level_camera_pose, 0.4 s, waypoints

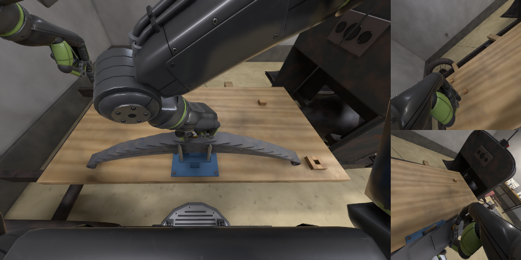R 1 285 203, 0 100 0, 81 0 59, 5, tips 18 32 107, 18 60 109, 6 45 62, -10 43 56, -22 42 51. L -275 186 317, 0 100 0, 1 0 -100, 0, tips 21 -44 80, 17 -48 124, 6 -44 74, -10 -40 66, -23 -38 60. Base. Head 0 52. Camera 466, 0 79 62, 100 0 0
R500571301500600500581500559005t500500500i500500500m500500500r500500500l500500500 L431547329500600500501500400000t500500500i500500500m500500500r500500500l500500500 B500500500 E500500

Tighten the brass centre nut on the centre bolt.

R500571301500600500578500562001t500501499i500498499l501500500 Li500499500m500500501
